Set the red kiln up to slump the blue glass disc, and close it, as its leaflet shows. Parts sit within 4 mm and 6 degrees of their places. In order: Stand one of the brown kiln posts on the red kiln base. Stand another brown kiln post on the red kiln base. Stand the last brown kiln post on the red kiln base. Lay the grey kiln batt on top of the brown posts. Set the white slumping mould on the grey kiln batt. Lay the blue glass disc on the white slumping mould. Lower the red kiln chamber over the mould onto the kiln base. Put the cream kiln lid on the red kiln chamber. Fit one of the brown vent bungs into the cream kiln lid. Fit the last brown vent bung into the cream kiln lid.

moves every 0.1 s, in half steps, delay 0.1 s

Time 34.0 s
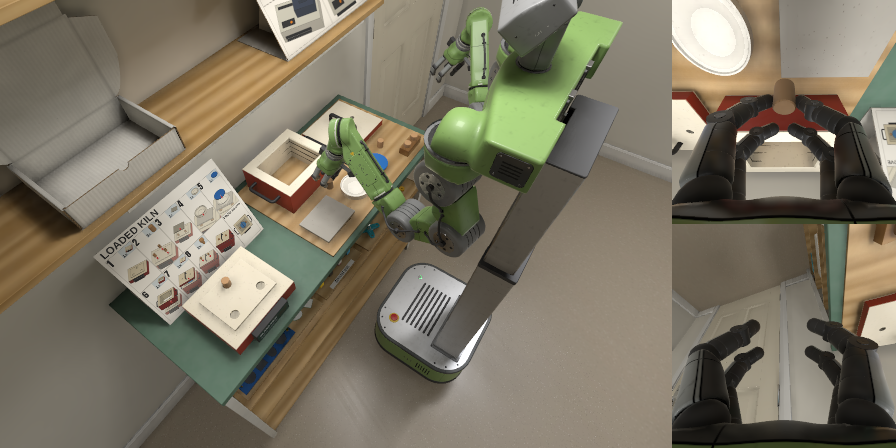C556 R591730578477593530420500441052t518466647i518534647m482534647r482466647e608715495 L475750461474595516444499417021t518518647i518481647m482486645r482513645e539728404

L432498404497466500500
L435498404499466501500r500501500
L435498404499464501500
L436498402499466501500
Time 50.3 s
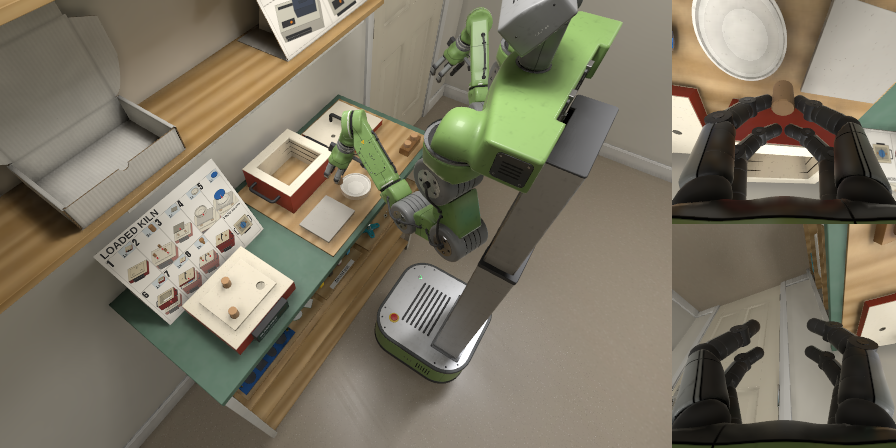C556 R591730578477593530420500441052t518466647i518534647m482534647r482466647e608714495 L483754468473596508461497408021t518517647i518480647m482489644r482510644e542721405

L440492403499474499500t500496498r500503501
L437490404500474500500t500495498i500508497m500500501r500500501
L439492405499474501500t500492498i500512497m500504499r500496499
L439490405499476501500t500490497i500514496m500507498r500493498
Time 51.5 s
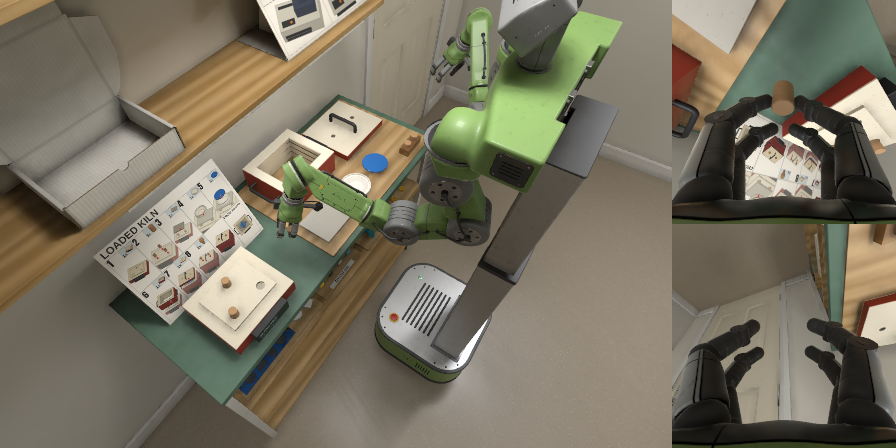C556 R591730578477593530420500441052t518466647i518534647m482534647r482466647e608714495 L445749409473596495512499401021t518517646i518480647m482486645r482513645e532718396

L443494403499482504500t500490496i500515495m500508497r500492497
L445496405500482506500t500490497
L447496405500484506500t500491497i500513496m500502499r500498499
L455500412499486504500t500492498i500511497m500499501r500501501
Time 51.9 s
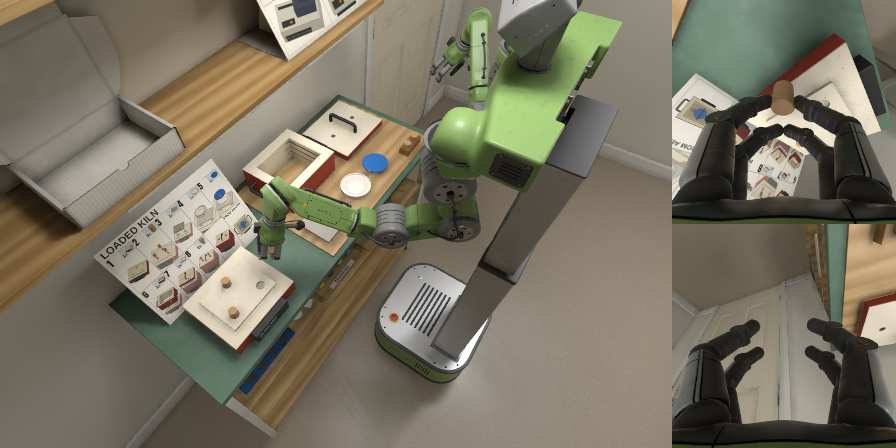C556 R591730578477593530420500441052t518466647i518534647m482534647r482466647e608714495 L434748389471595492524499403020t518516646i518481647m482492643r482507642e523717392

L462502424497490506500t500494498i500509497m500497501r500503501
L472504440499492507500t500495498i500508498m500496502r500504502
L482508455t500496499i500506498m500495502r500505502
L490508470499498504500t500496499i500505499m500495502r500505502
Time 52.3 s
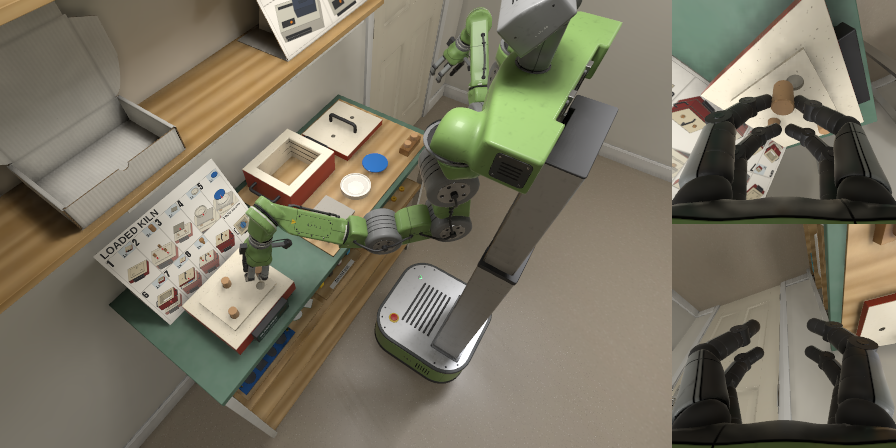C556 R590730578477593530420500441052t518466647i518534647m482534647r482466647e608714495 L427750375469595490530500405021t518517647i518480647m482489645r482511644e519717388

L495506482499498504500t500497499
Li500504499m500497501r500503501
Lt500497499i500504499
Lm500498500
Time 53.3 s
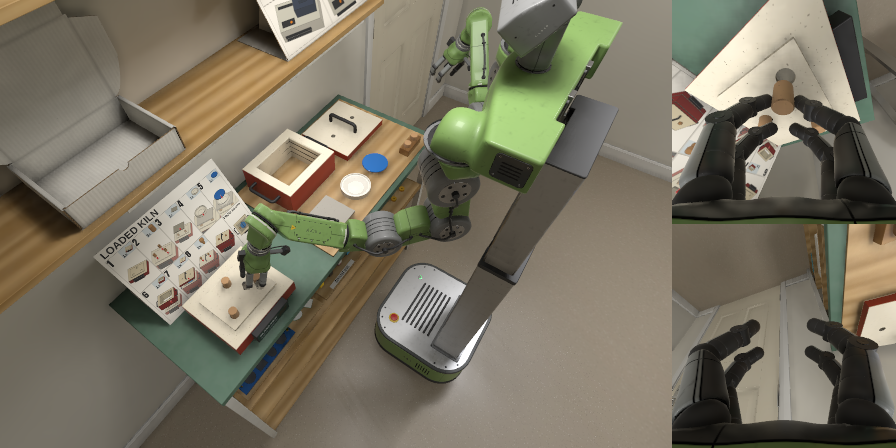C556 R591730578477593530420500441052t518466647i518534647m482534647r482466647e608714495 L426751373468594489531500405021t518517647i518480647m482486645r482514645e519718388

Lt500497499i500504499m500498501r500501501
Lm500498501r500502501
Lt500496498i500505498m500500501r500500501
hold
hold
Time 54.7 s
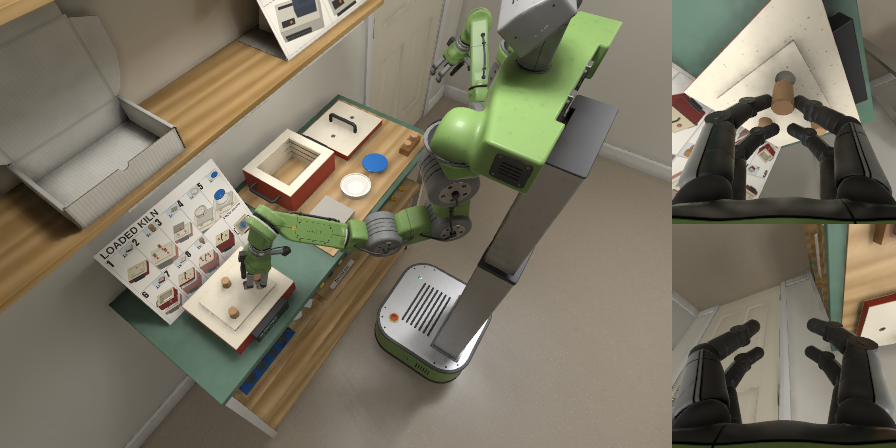C556 R591730578477593530420500441052t518466647i518534647m482534647r482466647e608714495 L427753373468594489531500405021t518517646i518480647m482486645r482513645e520720387

L503522497t500494498i500509497m500502499r500498499
L501518499m500504499r500496499
L501512499t500493498i500509497
hold
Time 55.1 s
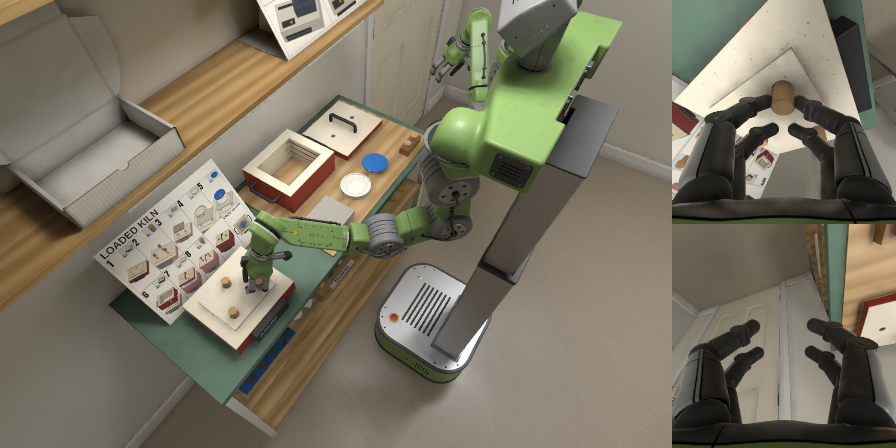C556 R591730578477593530420500441052t518466647i518534647m482534647r482466647e608714495 L427758373468594489531500405021t518517647i518480647m482488645r482511645e521721388

Lt500494498i500508498
Lt500495498i500506498m500498500r500502500
Lt500496499i500505499m500497501r500503501
Lt500498499i500503499m500499500r500501500
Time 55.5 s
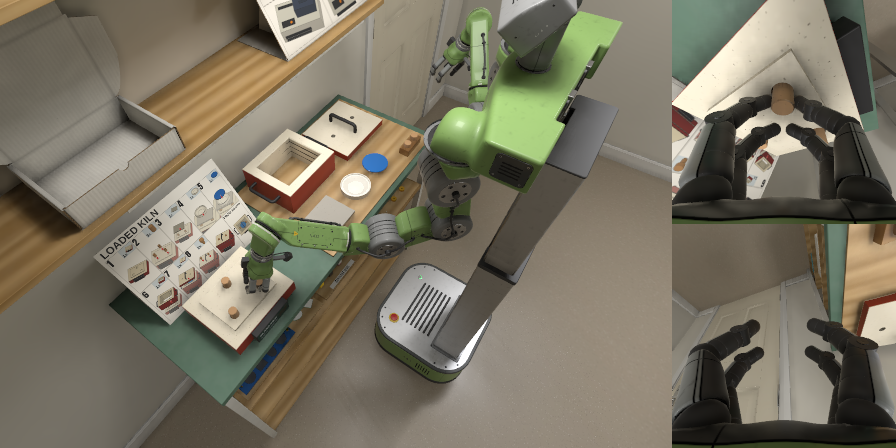C556 R591730578477593530420500441052t518466647i518534647m482534647r482466647e608714495 L427758372468594489531500405021t518517647i518480647m482488645r482512645e521721388

Lt500500501i500501500m500501500r500499500
Lt500501500i500499500m500501500r500499500
Lt500501500i500499500m500499500r500501500
Lt500502499i500498500m500498500r500502500
Lt500503500i500497500m500497500r500503500
Lt500508500i500492500m500489501r500511501
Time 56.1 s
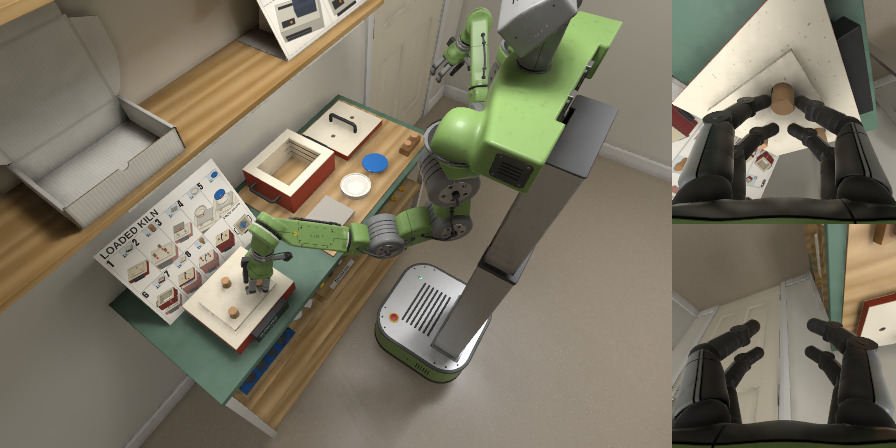C556 R591730578477593530420500441052t518466647i518534647m482534647r482466647e608714495 L427758373468594489531500405026t518520647i518477647m482486645r482513645e521721388

Li500494499m500488501r500512501
Li500498499m500490501r500511501
Lr500506501
hold
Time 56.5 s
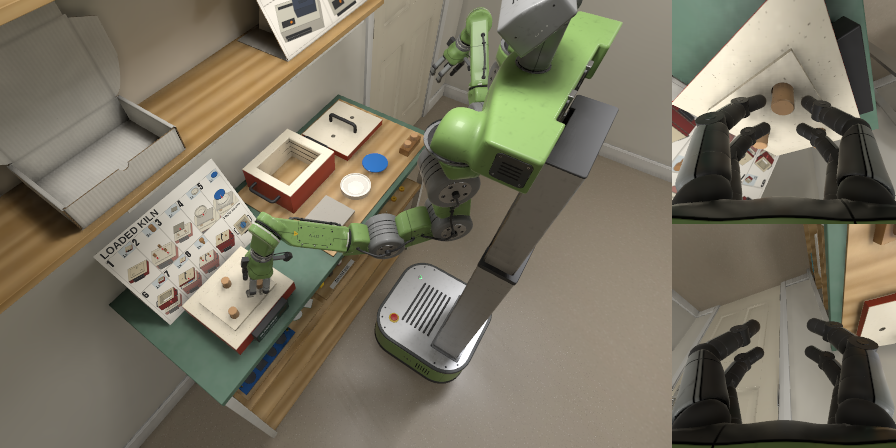C556 R591730578477593530420500441052t518466647i518534647m482534647r482466647e608714495 L427758373468594489531500405038t518527647i518473646m482474646r482526646e521721388

hold
Lr500501500
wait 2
L503480500t500505499i500495500m500494500r500505500
L504462501t500511499i500490500m500488500r500511500
L510460510500506500500t500515500i500485500m500484500r500515500
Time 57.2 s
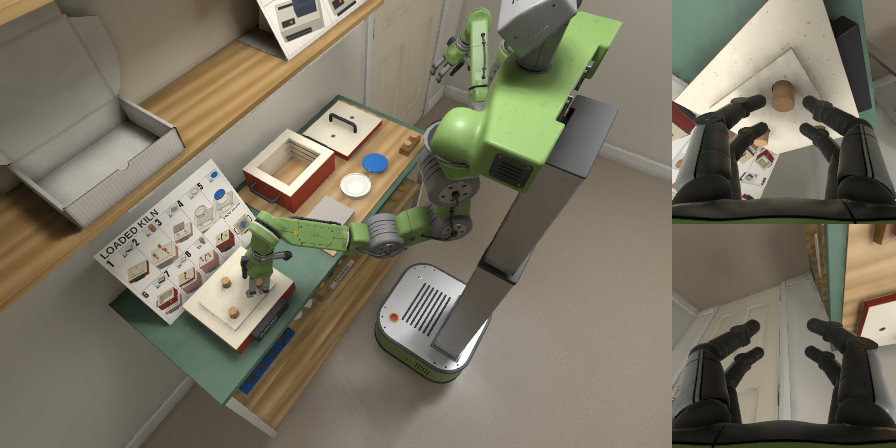C556 R591730578477593530420500441052t518466647i518534647m482534647r482466647e608714495 L427754373467594489531500405047t518532646i518469646m482469646r482531647e520720388

L519472521500512500500t500517500i500483500m500482500r500518500
L527484532500522497500t500517500i500482500m500482500r500518500
L533492540501528496500t500517500i500481500m500482500r500518500
L535496542501534496500t500515500i500481500m500482500r500518500
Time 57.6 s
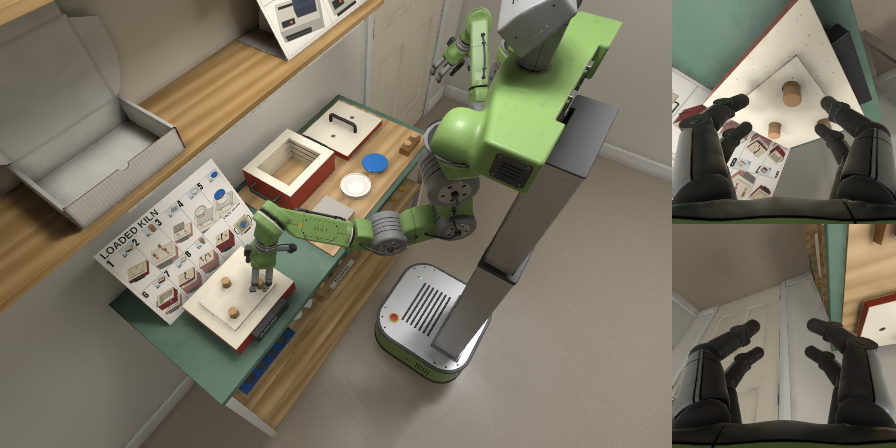C556 R591730578478593530420500441052t518466647i518534647m482534647r482466647e608714495 L432750379467594494517500402091t518554647i518447647m482447647r482553647e524719389

L535502542501538496500t500517500i500482500m500482500r500518500
L533502540499540496500t500513501i500485500m500485500r500515500
L532504539500540494500
L530506538500540494500t500506500
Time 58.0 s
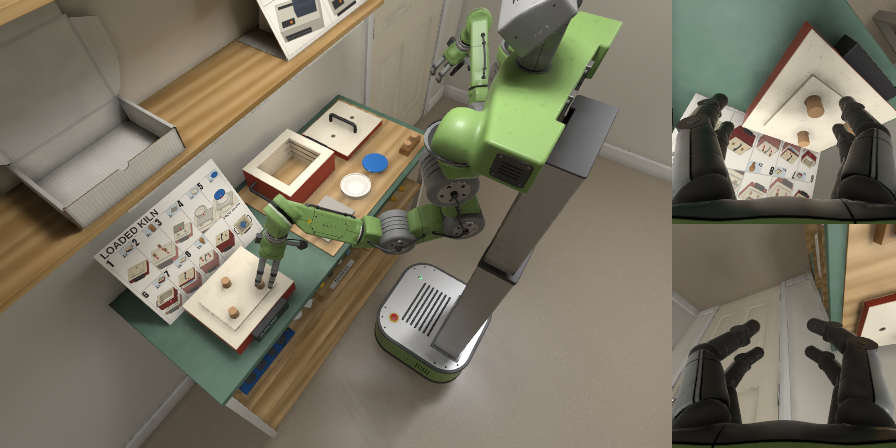C556 R591730578477593530420500441052t518466647i518534647m482534647r482466647e608714495 L439751388469595502489499401126t518572647i518426647m482426647r482573647e529720390

L527506535500540494500t500503499
L526506533499540496500t500501499
L526506531499538496500
L526506531497538494500
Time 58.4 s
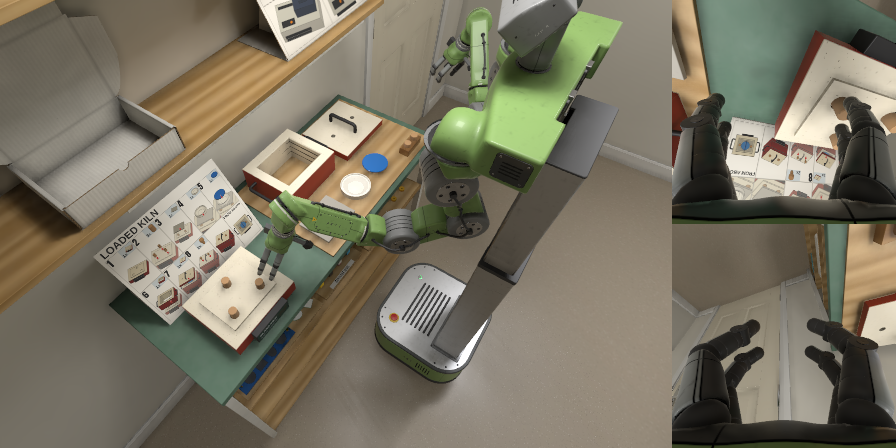C556 R591730578477593530420500441052t518466647i518534647m482534647r482466647e608714495 L445752397475596510458498409126t518574647i518426647m482426647r482574647e532721391

L523506531497540494500
L523506531497540494500
L525506529497538494500
L525506529496538496500
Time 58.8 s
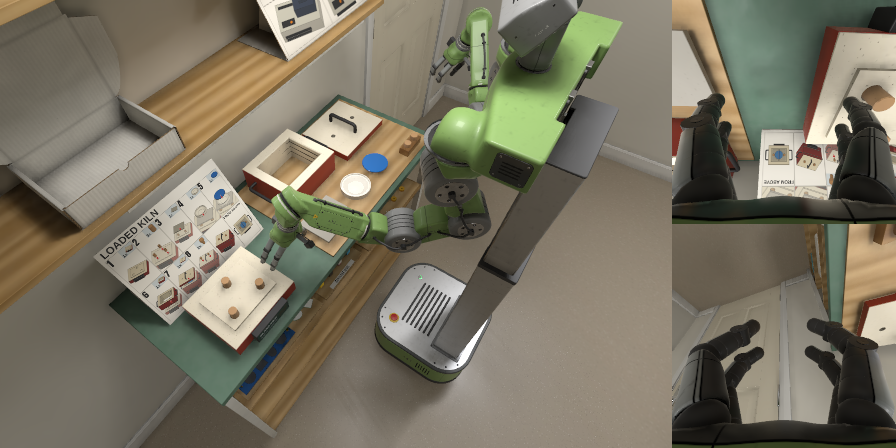C556 R591730578477593530420500441052t518466647i518534647m482534647r482466647e608714495 L450754404482597513434498425126t518574646i518426647m482426647r482574647e533720392

L523506528497540497500
L522508529497540497500
L523508528496538496500
L523508531496538496500
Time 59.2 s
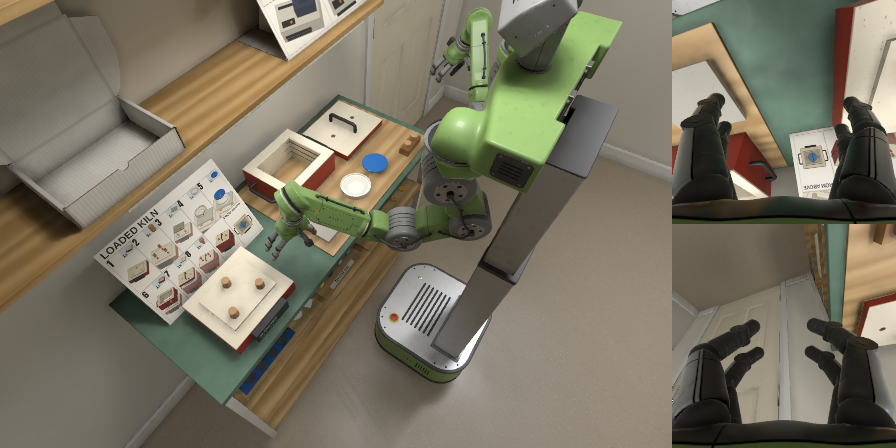C556 R591730578477593530420500441052t518466647i518534647m482534647r482466647e608714495 L454755409487598514418497443126t518574646i518426647m482426647r482574647e534721393

L522506529494540497500
L525508529494540497500
L525508529494538497500
L525508529494538497500
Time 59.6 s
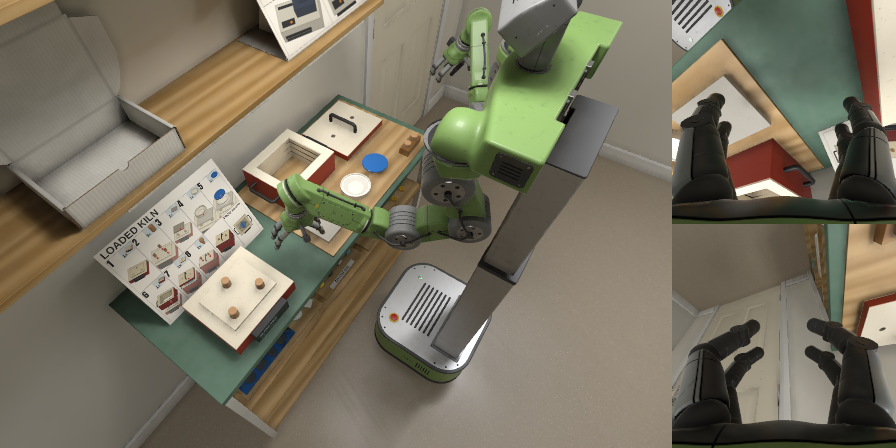C556 R591730578477593530420500441052t518466647i518534647m482534647r482466647e608714495 L459757416493599513405497469126t518574646i518426647m482426647r482574647e535721394

L523508531494538500500
L523508531494540500500
L525508532496540499500
L526510533496538499500
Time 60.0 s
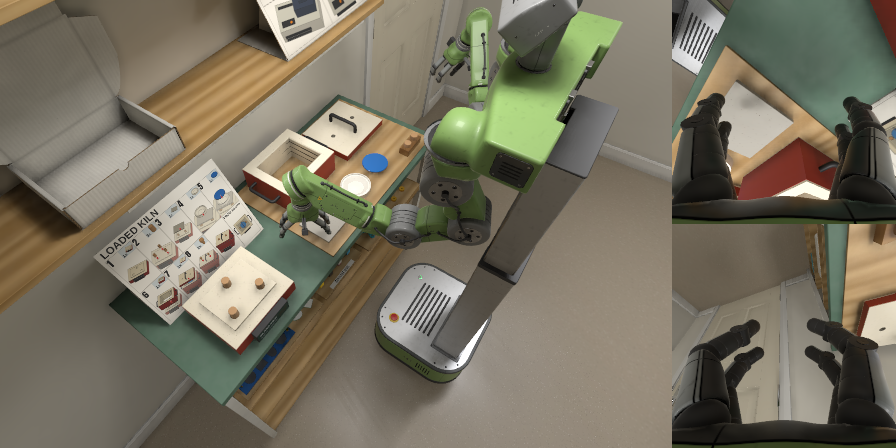C556 R591730578477593530420500441052t518466647i518534647m482534647r482466647e608714495 L464759423497599510400497498126t518574646i518426647m482426647r482574647e536722396

L527512535494538500500
L527512535494540500500
L529510536494540500500
L532512539494538500500e509500508
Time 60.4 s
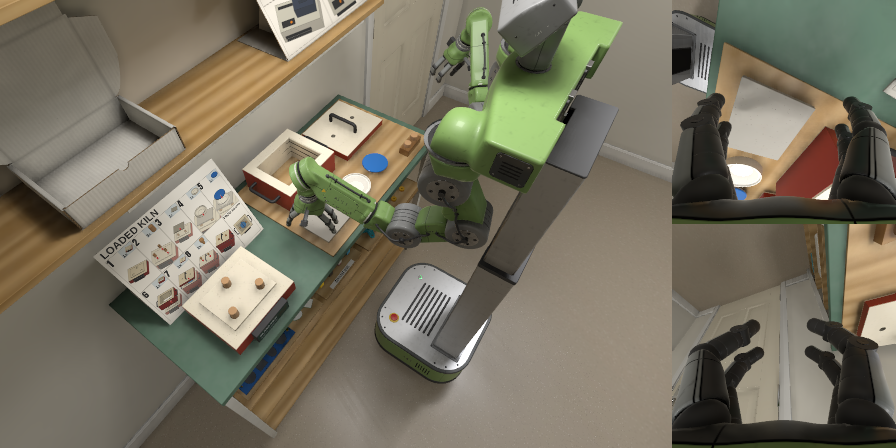C556 R591730578477593530420500441052t518466647i518534647m482534647r482466647e608714495 L469761430499600506403497526126t518574646i518426647m482426647r482574647e537723397

L532514539494538500500e510498507
L532514539496534501500e509502508
L532514536496530501500e509506506
L526512531497524500500
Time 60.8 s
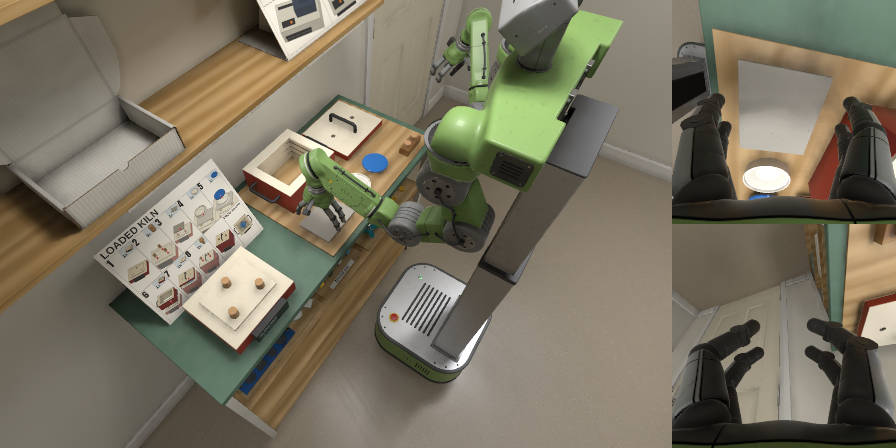C556 R591730578477593530420500441052t518466647i518534647m482534647r482466647e608714495 L476765439499600502413498549126t518574646i518426647m482426647r482574647e539724399

L522512524499518499500
L514510517499512499500
L510506510499508499500
L504502504
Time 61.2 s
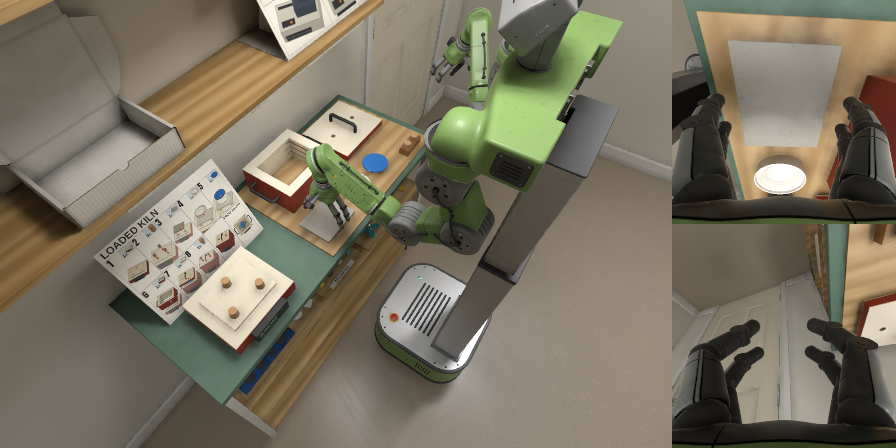C556 R591730578477593530420500441052t518466647i518534647m482534647r482466647e608714495 L479767443500600500418500558126t518574646i518426647m482426647r482574647e540724400

hold
hold
hold
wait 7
L501518496
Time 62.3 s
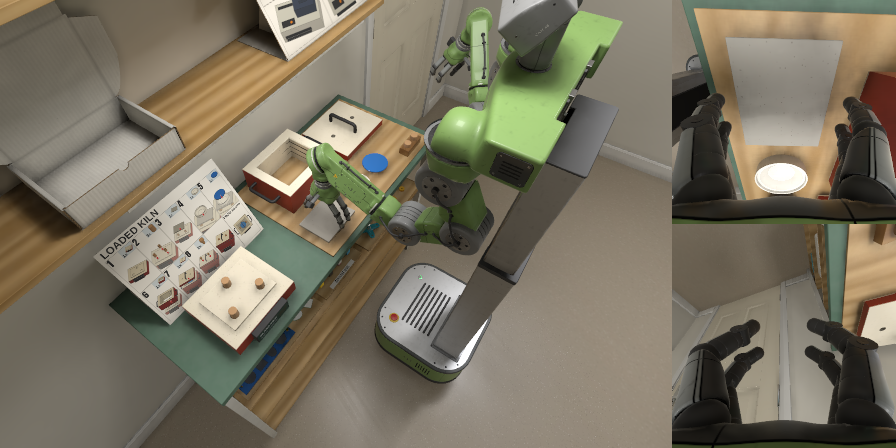C556 R591730578477593530420500441052t518466647i518534647m482534647r482466647e608714495 L479767443500600500419500558126t518574646i518426647m482426647r482574647e539724400

L500538494
L500542494
L501532496
L503518497
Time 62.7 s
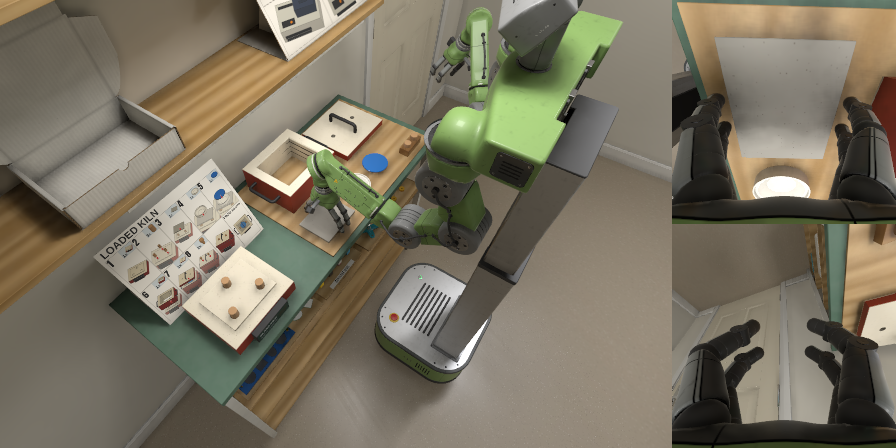C556 R591730578477593530420500441052t518466647i518534647m482534647r482466647e608714495 L479774443501600500419500558126t518574646i518426647m482426647r482574647e540728399

hold
hold
hold
Lt500495500i500505500m500505500r500495500
hold
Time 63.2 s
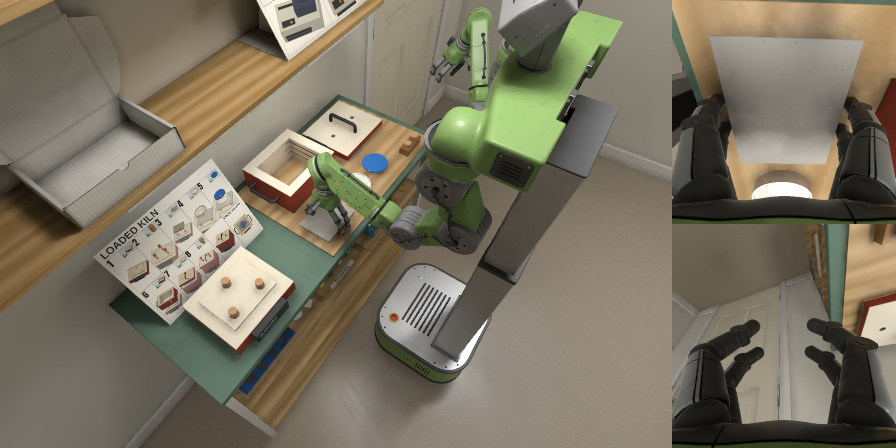C556 R591730578477593530420500441052t518466647i518534647m482534647r482466647e608714495 L479775443500600500419500558126t518571647i518429647m482429647r482571647e541729399

Lt500495500m500504500
Lt500500501i500499500m500501500r500499500
Lt500488504i500518505m500519505r500482505
Lt500475505i500537505m500538505r500463505
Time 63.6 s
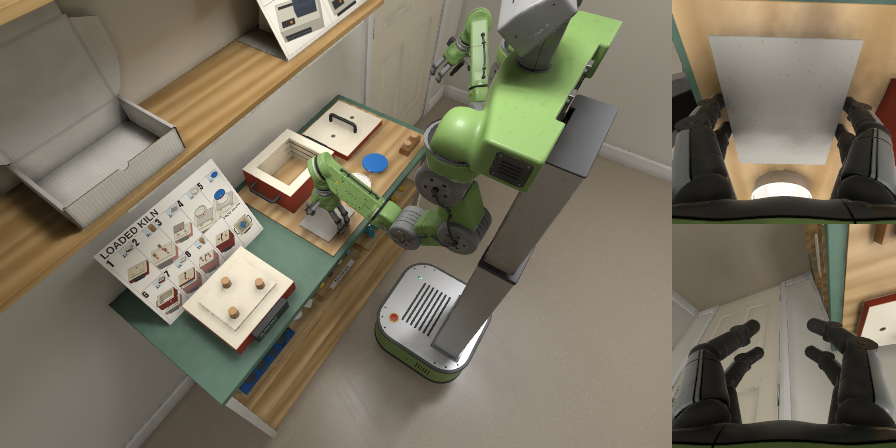C556 R591730578477593530420500441052t518466647i518534647m482534647r482466647e608714495 L479775443500600500419500558123t518570647i518430648m482431647r482570647e541729399

Lt500466503i500550502m500551501r500449502
Lm500550501
L499490496t500467503
L498472493
L488458483
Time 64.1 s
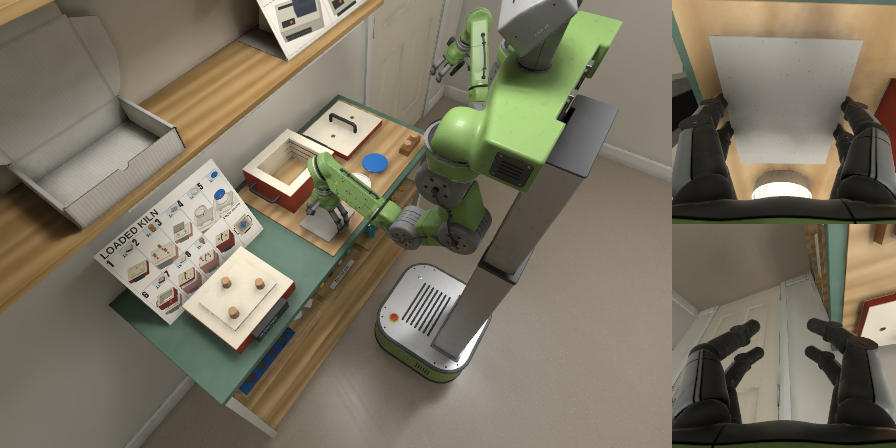C556 R591730578477593530420500441052t518466647i518534647m482534647r482466647e608714495 L479774442501600500419500558120t518568648i518432648m482433648r482568648e541728399

L477456466499498501500
L462456447499492501500
L449456432500484500500
L441460426500476500500
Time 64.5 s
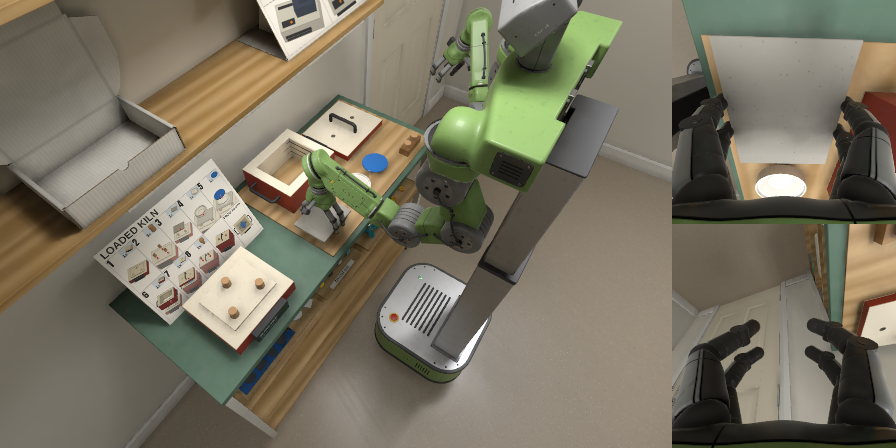C556 R591730578477593530420500441052t518466647i518534647m482534647r482466647e608714495 L473766434500600500417500555120t518568648i518432648m482433648r482568648e537723398

L442464427500468500500
L449468437499462501500
L458472451499460501500
L464476460499462501500
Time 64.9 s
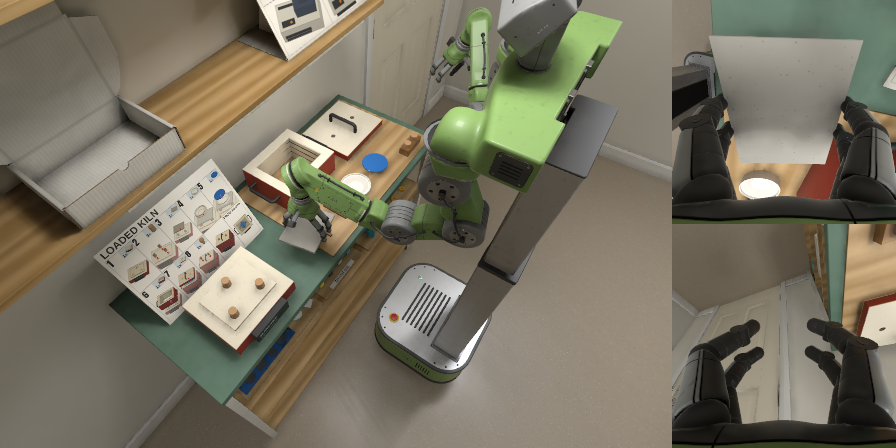C556 R590730578477593530420500441052t518466647i518534647m482534647r482466647e608714495 L462759421500600500406500534120t518568648i518432648m482433648r482568648e531718398

L468478464499462501500
L471478467500460500500
L473480468500460500500
L474482472500462503500
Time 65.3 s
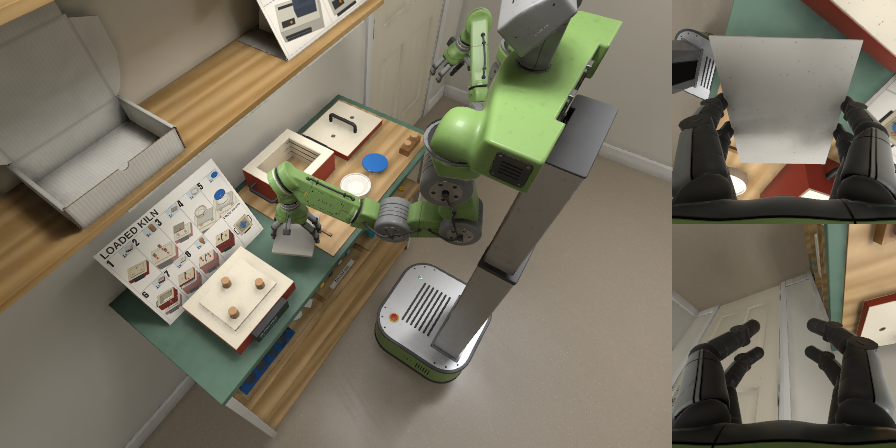C556 R591730578477593530420500441052t518466647i518534647m482534647r482466647e608714495 L455755413501600500400501505120t518568648i518432648m482433648r482568648e526714397

L475482474500462503500
L478482474499462501500
L480484475500460500500
L478484476500460500500
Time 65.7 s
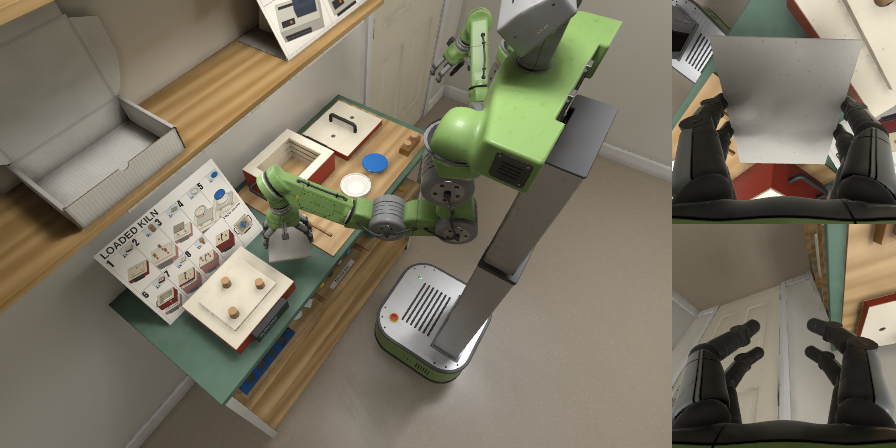C556 R591730578477593530420500441052t518466647i518534647m482534647r482466647e608714495 L449752408500600500403500478120t518568648i518432648m482433648r482568648e522711396

L478486476500462500500
L481486476499462501500
L483486478499462501500
L483486478501462501500
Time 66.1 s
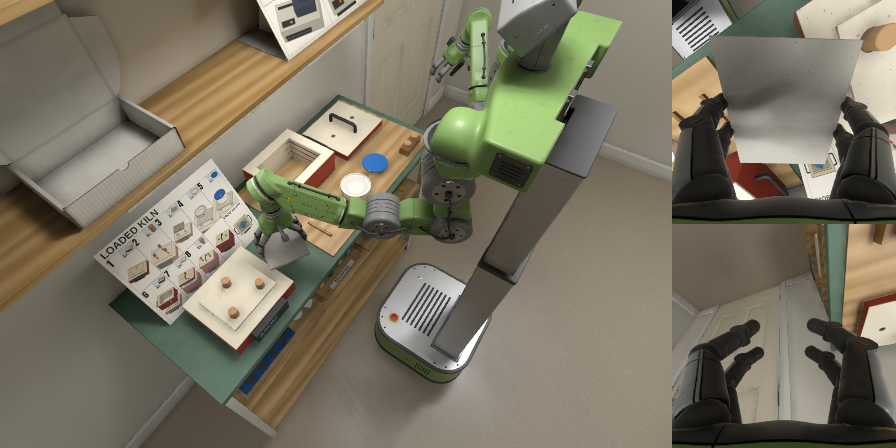C556 R590730578477593530420500441052t518466647i518534647m482534647r482466647e608714495 L445750403500600500413500451120t518568648i518432648m482433648r482568648e518707395

L481486479501462501500
L483488478499460501500
L483488481499460501500
L484490479500462500500
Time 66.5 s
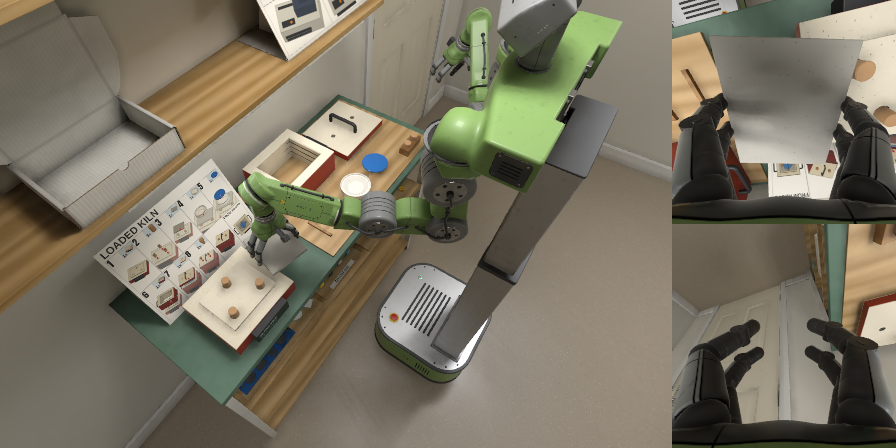C556 R591730578477593530420500441052t518466647i518534647m482534647r482466647e608714495 L440748398500600500433500426120t518568648i518432648m482433648r482568648e515704393

L484490479500462500500
L484490479500462500500
L483490481499462501500
L484492479500462503500t500468503i500547502m500550501r500450501
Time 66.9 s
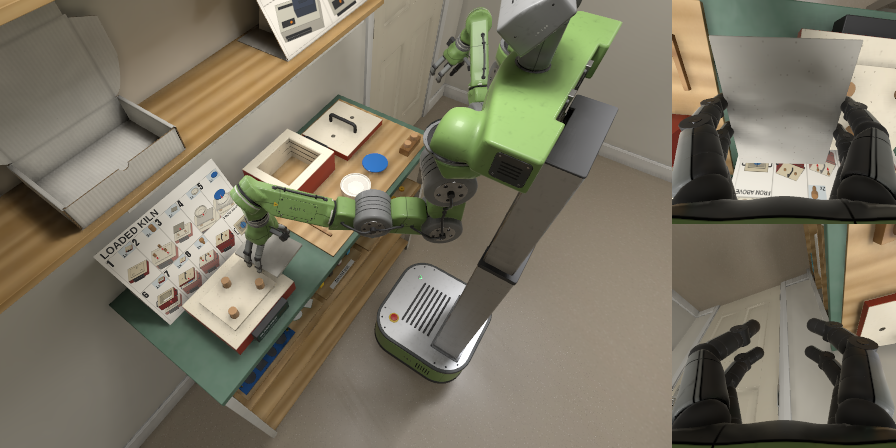C556 R590730578477593530420500441052t518466647i518534647m482534647r482466647e608714495 L437747395501600500453500411120t518568648i518432648m482433648r482568648e511701392

L484492479500462503500
L486490480500462500500
L484492479500460500500
L484492479500460500500
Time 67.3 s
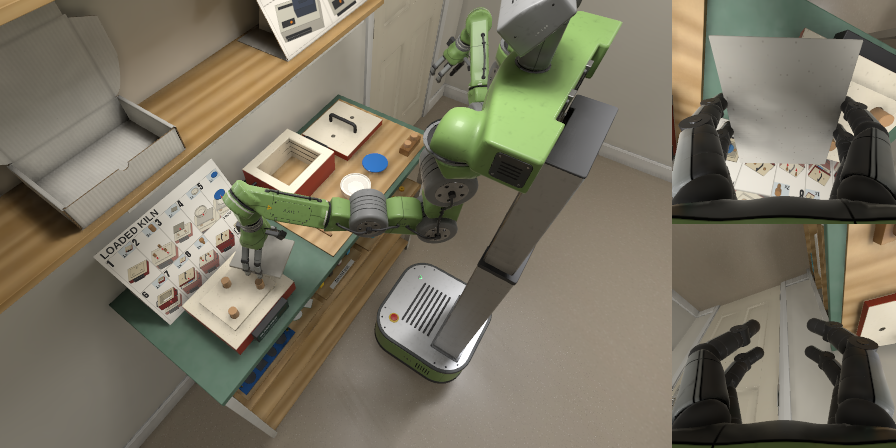C556 R591730578477593530420500441052t518466647i518534647m482534647r482466647e608714495 L433746390500600500480500402120t518568648i518432648m482432647r482568648e508698391

L484494479500462500500
L483492481500462503500
L484494479500462503500
L484494479500462500500e480494492
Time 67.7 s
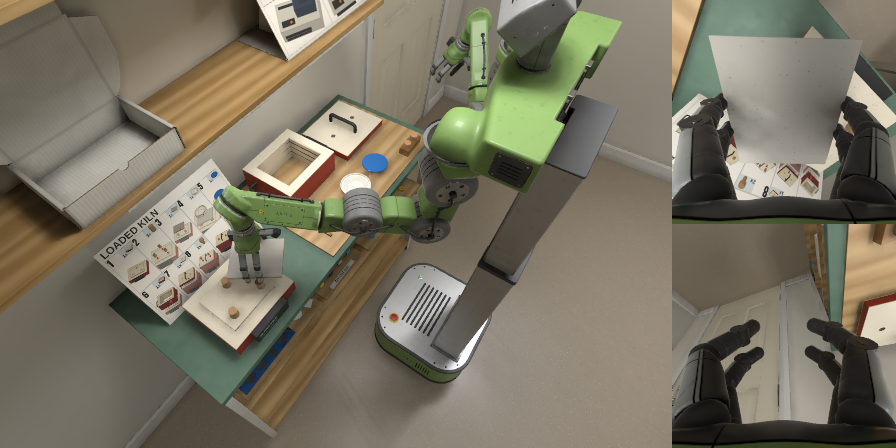C556 R590730578477593530420500441052t518466647i518534647m482534647r482466647e608714495 L429746386500600500509500400120t518568648i518432648m482432647r482568648e505696389

L484494479500462500500
L483496478500460500500
L481494476499460501500
L481496476499462501500
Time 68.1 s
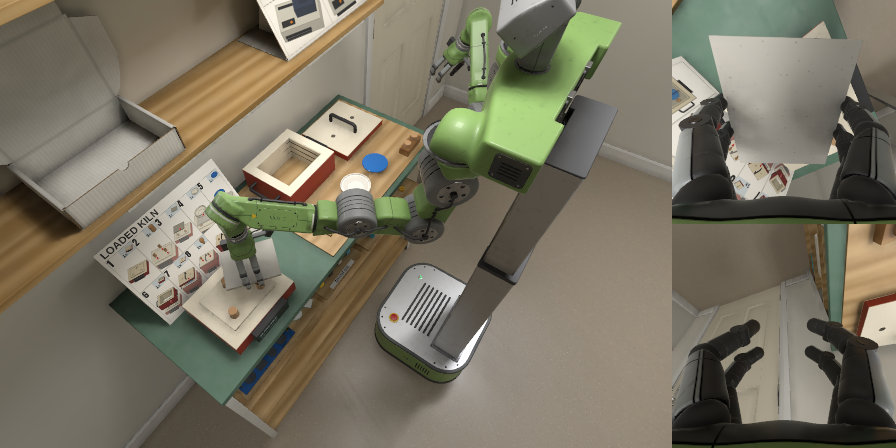C556 R590730578478593530420500441052t518466647i518534647m482534647r482466647e608715495 L425746382501600500537500407120t518568648i518432648m482432647r482568648e500694387

L483496475500462503500
L481498473501462501500
L480500472500462500500
L478502474499464501500
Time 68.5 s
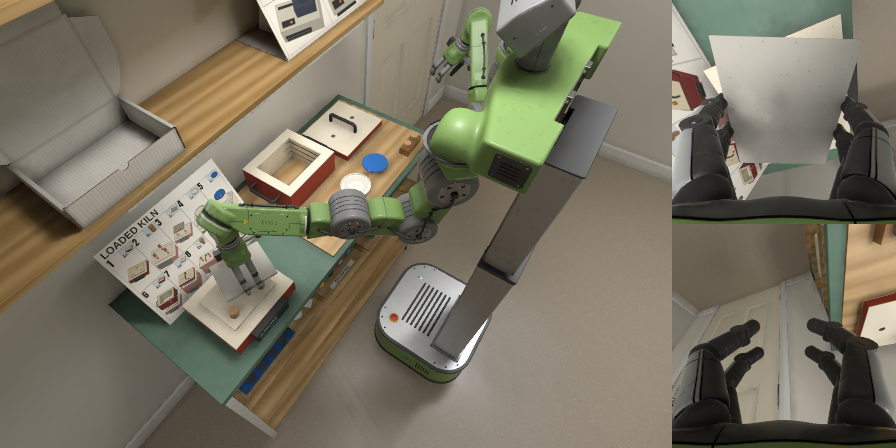C556 R590730578477593530420500441052t518466647i518534647m482534647r482466647e608715495 L420746376501600500561500421120t518568648i518432648m482432647r482568648e496691384

L480504475499468501500
L484504476500474503500
L488506480500480503500
L491506486499484501500
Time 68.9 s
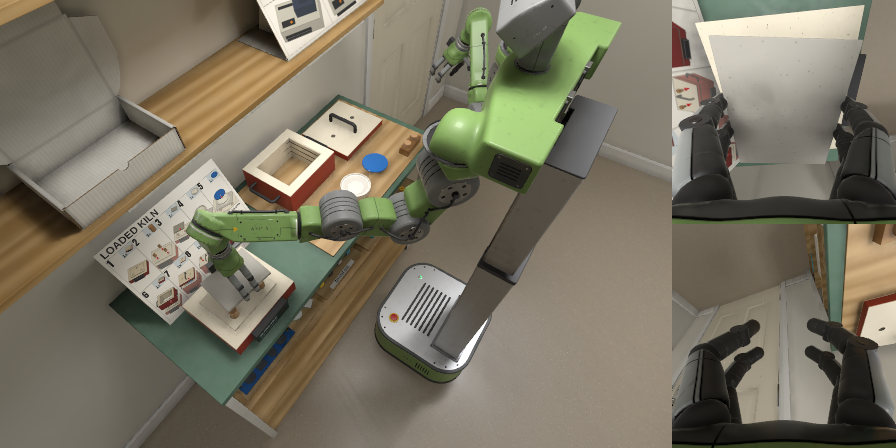C556 R590730578478593530420500441052t518466647i518534647m482534647r482466647e608715495 L416748371500600500577500436120t518568648i518432648m482432647r482568648e492690382

L496504490500490500500
L497500494
L500498497500498500500
Le497536500
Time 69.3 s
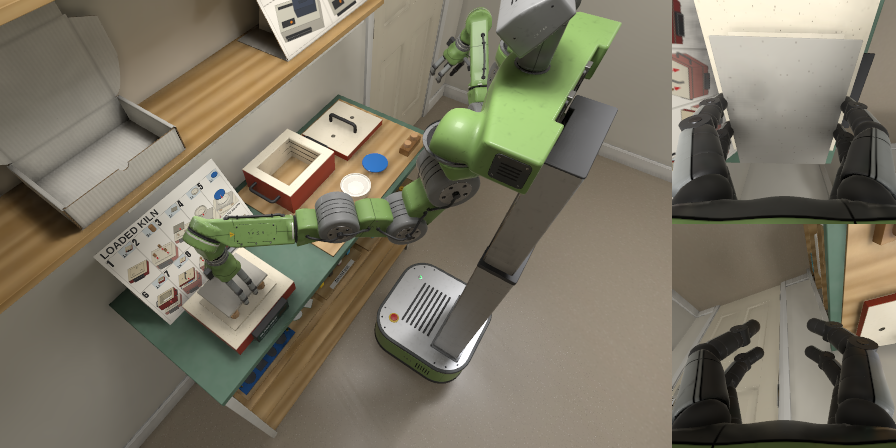C556 R590730578478593530420500441052t518466647i518534647m482534647r482466647e608715495 L414750369501600500581500441120t518568648i518432648m482432647r482568648e490689381

Le500536500
hold
hold
Le500530500
Le500528500
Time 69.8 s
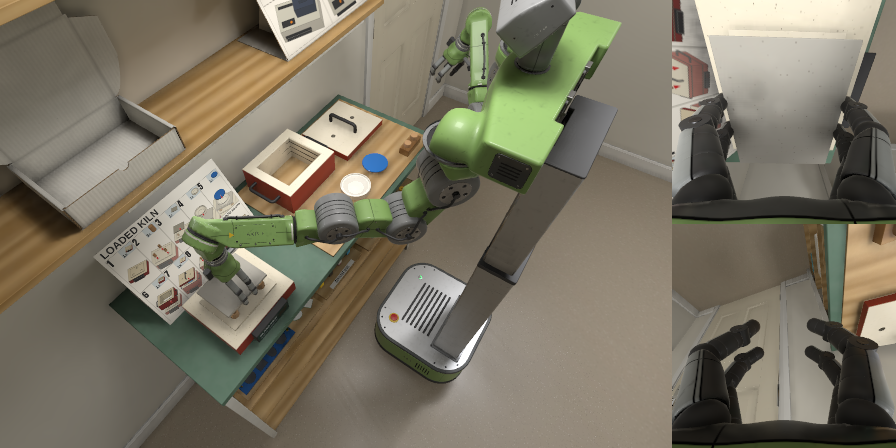C556 R590730578478593530420500441052t518466647i518534647m482534647r482466647e608715495 L414750369501600500581499442120t518568648i518432648m482432647r482568648e490691381

L507494501i500546502m500551501r500449501
Le504528501
L506494503
Le500520500
hold
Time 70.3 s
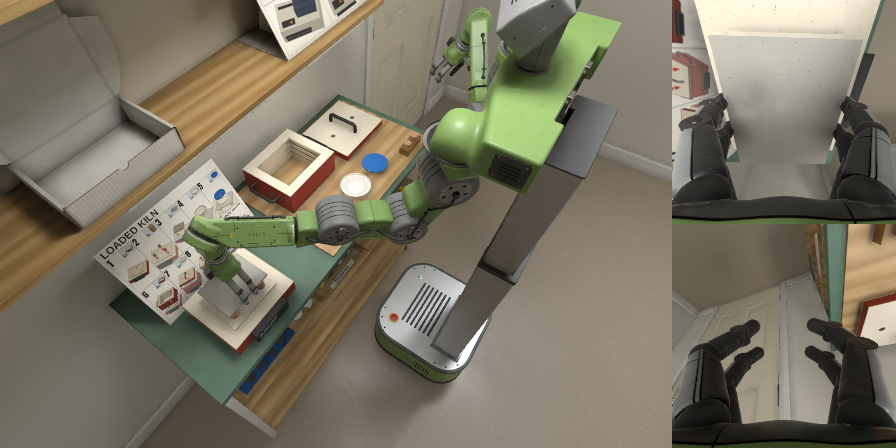C556 R590730578478593530420500441052t518466647i518534647m482534647r482466647e608715495 L414749369500600500581500442120t518568648i518432648m482432648r482568648e490693381

hold
hold
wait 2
L504510499499498501500
L503526497
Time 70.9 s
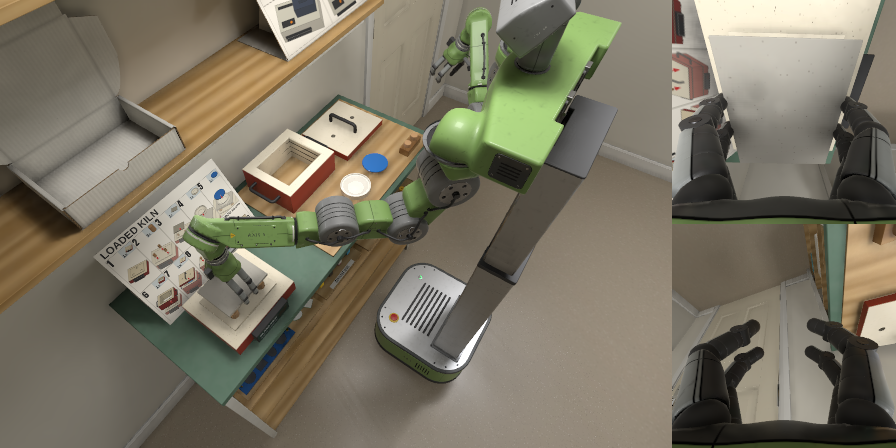C556 R590730578478593530420500441052t518466647i518534647m482534647r482466647e608715495 L414750369500600500581500442120t518568648i518432648m482432647r482568648e490694381

L504530499
L503520497
L504510499
hold
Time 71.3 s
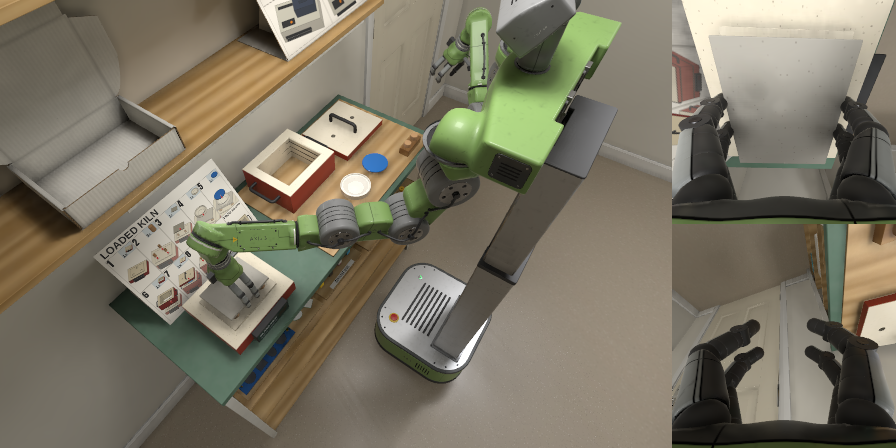C556 R590730578478593530420500441052t518466647i518534647m482534647r482466647e608715495 L414756369500600499582500442120t518568648i518432648m482432647r482568648e491697381

L504498501
hold
L503500500t500476504i500534504m500539504r500461504
Lt500492502i500511503m500513503r500487503
Lt500501500i500499500m500499500r500501500
Lt500501500m500499500r500501500
Lt500501501i500499501m500499501r500501501
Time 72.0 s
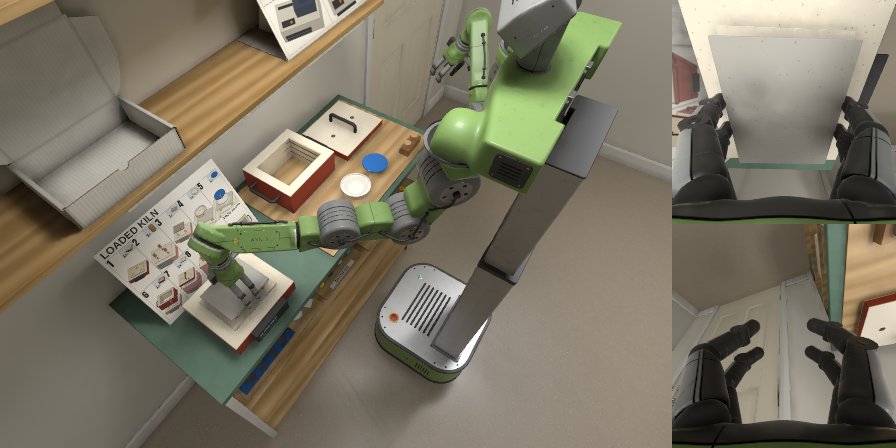C556 R591730578477593530420500441052t518466647i518534647m482534647r482466647e608715495 L414756369500600499582500442125t518571647i518429647m482429647r482571647e491697381

Lt500502501i500500501m500499501r500501501
Lt500501500i500501501
Lt500501500
L503496500i500502501
L503482503
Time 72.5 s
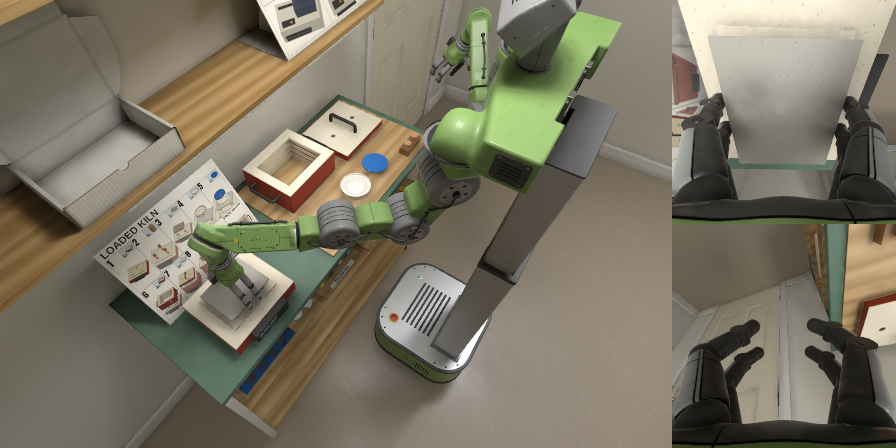C556 R590730578478593530420500441052t518466647i518534647m482534647r482466647e608715495 L415756369500600499582500442126t518573648i518428648m482428648r482572648e491697381

L506466508t500499500i500503501r500499500
L513460524500504503500
L522466541499510504500t500501500i500500499
L534472563499518507500t500502499i500497498m500499499r500502499
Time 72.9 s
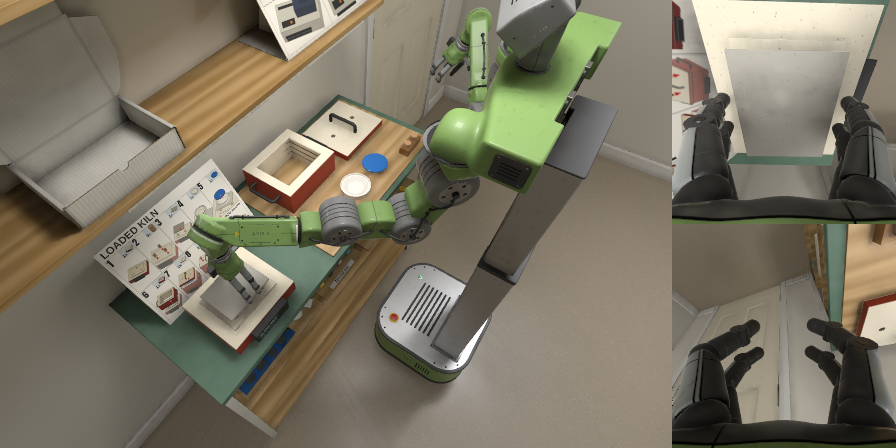C556 R590730578478593530420500441052t518466647i518534647m482534647r482466647e608715495 L416749373498600499580501440125t518572648i518431649m482428648r482571648e494696384

L541478581499524510500i500496498m500498499
L548484591499530510500i500496499r500502499
L551490594499534507500
L552496590499538504500r500501500
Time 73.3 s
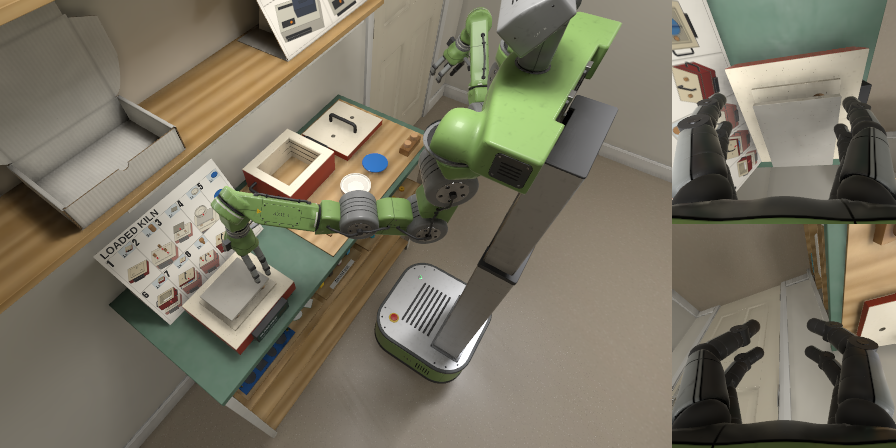C556 R591730578478593530420500441052t518466647i518534647m482534647r482466647e608715495 L425746391490600498566505425126t518574647i518426647m482427647r482573647e507700391

Re500498500 L550498584499538504500r500501500e546530527
L548500580499538504500
L548500574499538504500
L546500570499538504500
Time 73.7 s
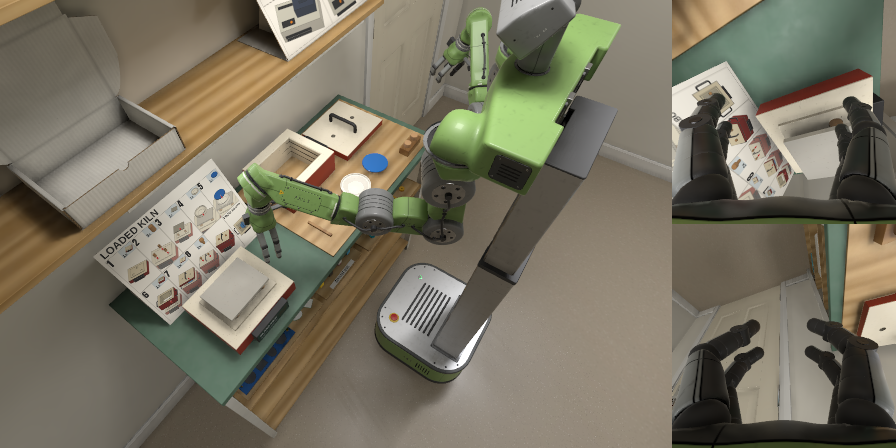C556 R591730578478593530420500441052t518466647i518534647m482534647r482466647e608714495 L435746408486599500543506410126t518574647i518426647m482427647r482574647e517706397

L546502570500538503500
L546502567500540503500
L544502564499540501500
L545504563499538501500
